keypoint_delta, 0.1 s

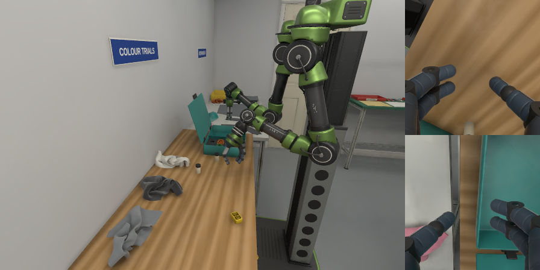R 203 492 1556, 0 100 0, -7 0 -100, 42, tips 0 -30 145, 12 30 147, -12 29 147. L 155 535 940, 1 100 1, -94 1 -33, 40, tips 0 29 146, 12 -28 147, -12 -28 147. Base. Camera 1494, 0 38 92, 100 0 0

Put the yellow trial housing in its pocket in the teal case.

R500500500503499504498499496t500500500i500500500m500500500 L507507439497501492501501506t500500500i500500500m500500500 B500500500
